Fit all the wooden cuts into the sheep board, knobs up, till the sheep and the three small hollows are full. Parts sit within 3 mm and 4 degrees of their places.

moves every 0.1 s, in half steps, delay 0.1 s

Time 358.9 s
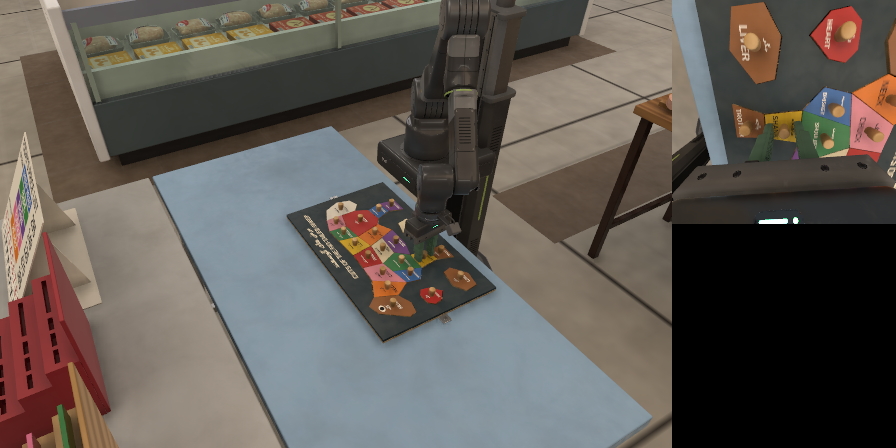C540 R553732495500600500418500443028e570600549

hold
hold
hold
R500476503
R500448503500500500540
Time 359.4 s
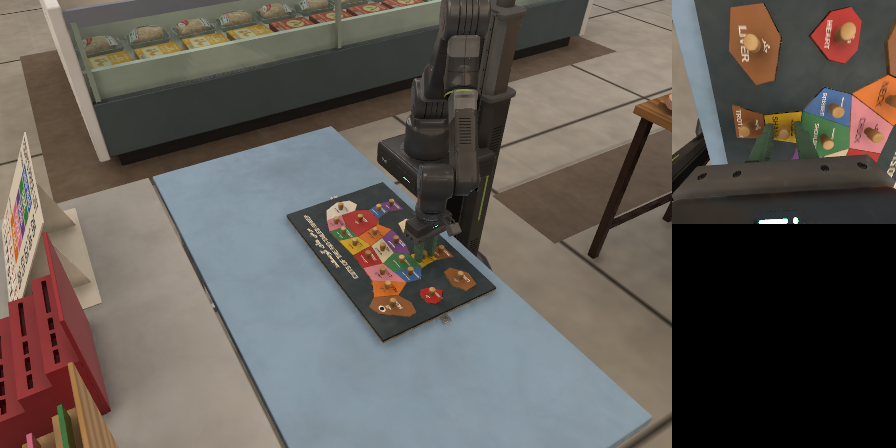C540 R553731495500600500418500443028e570599551

R501420507500500500540
R502404514500500500540
R503398530500500500540
R506404547500500500540
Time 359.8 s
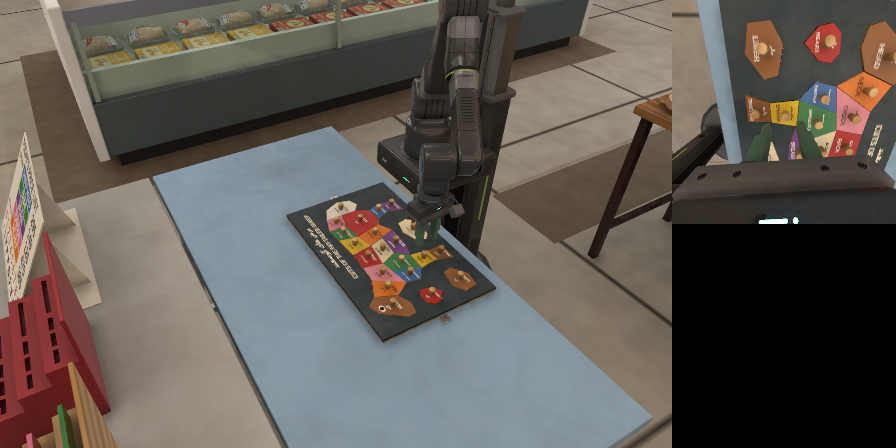C540 R554713497500600500418500443056e570590565

R509420568500500500540
R512436582500500500540
R512458588500500500527
R512476582
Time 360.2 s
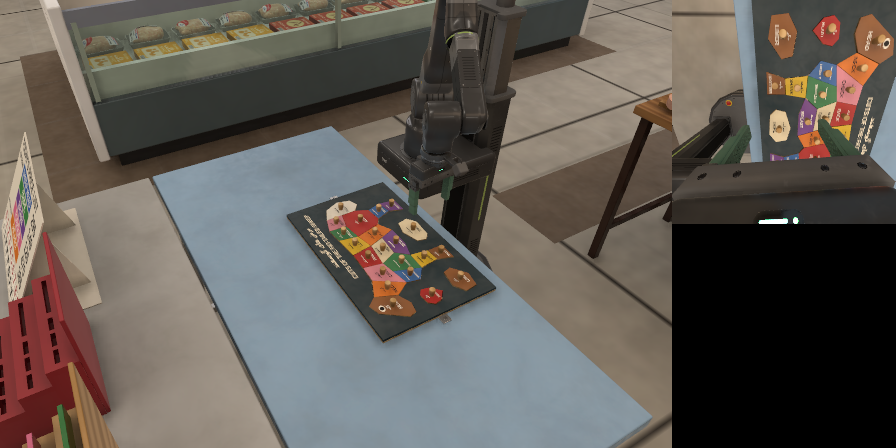C540 R556697512500600499418499443110e571580586

R508490564
R506496544
R504500524
hold
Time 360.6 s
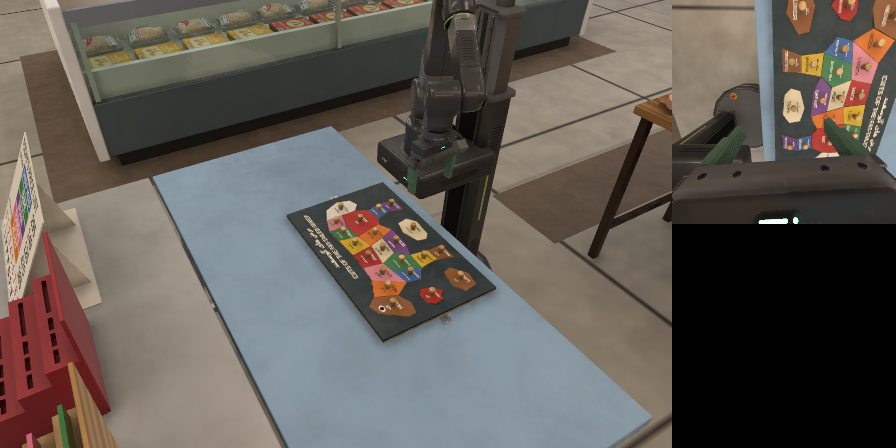C540 R557695524500600499418499443110e571578595

hold
hold
hold
hold
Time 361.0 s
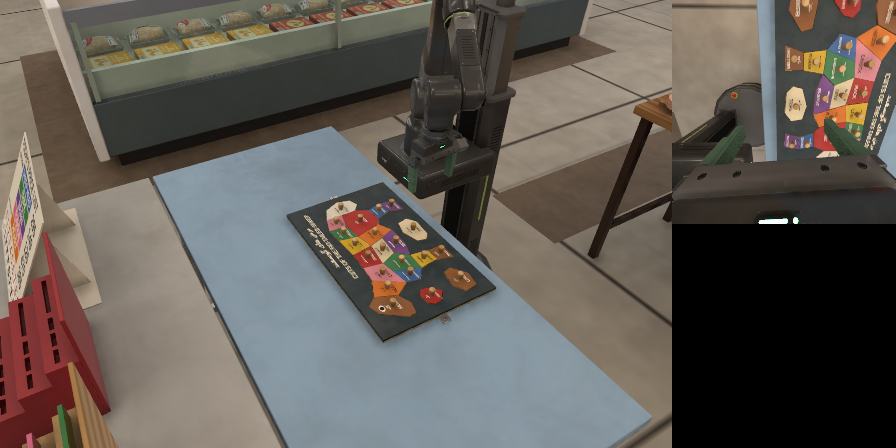C540 R557695524500600500418500443110e571578595

hold
hold
hold
hold
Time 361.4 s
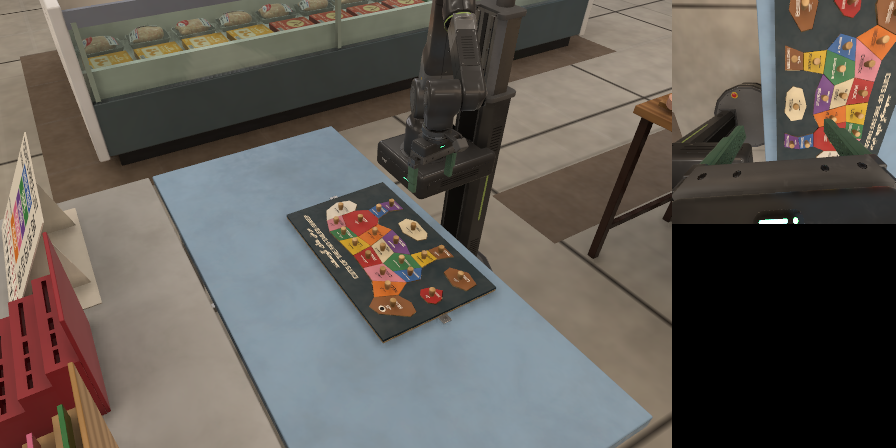C540 R557695524500600500418500443110e571578595

hold
hold
hold
hold
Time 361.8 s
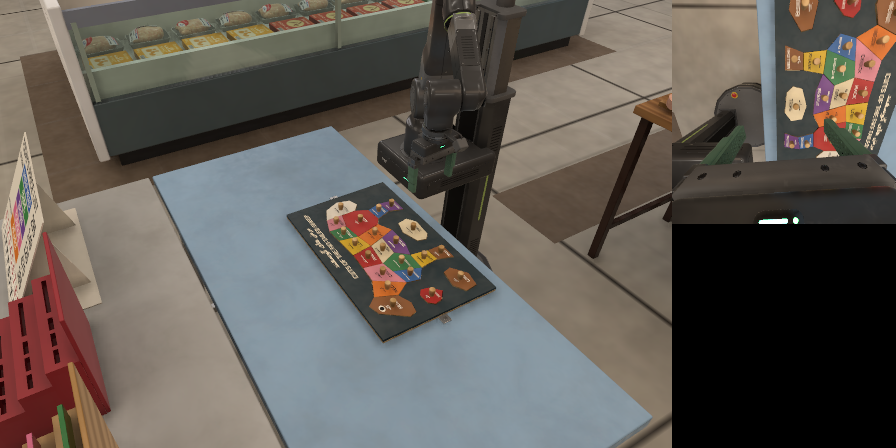C540 R557695524500600500418500443110e571578595

done
